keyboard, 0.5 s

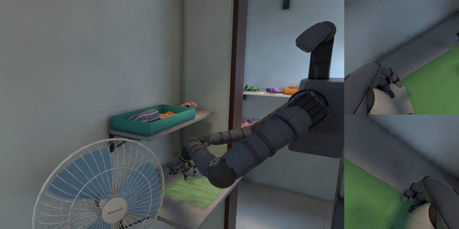R 95 639 1356, 5 99 -15, -84 12 53, 34, tips 15 13 124, 15 80 125, 6 43 74, -10 40 66, -22 39 60. L 33 542 1123, 11 98 16, 82 0 -58, 34, tips 15 -14 124, 15 -81 125, 6 -44 74, -10 -40 66, -22 -39 59. Base. Camera 1419, 0 21 98, 100 0 0

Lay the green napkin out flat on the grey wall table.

R> d14 r1 w21 x1
